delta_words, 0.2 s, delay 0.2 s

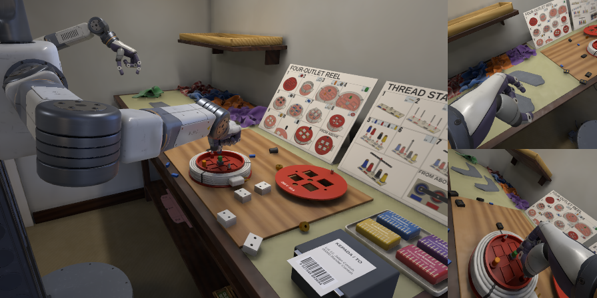R -9 341 793, 2 94 34, 31 -33 89, 0, tips 21 44 80, 18 45 123, 6 44 74, -10 41 67, -23 39 60. L -403 195 1304, 11 93 -36, -95 -2 -32, 27, tips 15 -14 124, 21 -77 125, 6 -34 76, -9 -32 67, -20 -34 61. Base. Camera 1225, 0 39 92, 100 0 0

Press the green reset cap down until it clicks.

R left 1 up 3 tipaway 0t499500500i500503501m500500500r500500500l500500500 L right 0 close 1t500500500i500500500m500500500r500500501l501500501 B500500500
